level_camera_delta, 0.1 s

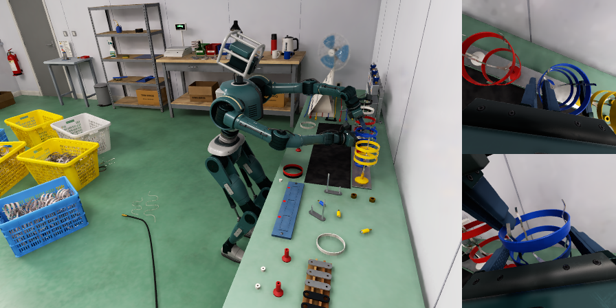R 668 720 1443, 99 8 8, 8 0 -100, 110. L 669 673 1495, 50 87 -4, -16 5 -99, 15. Base. Camera 887, -3 47 88, 100 6 0

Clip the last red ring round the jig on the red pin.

R476500498500500500500 L500478500500500500500 B500500500
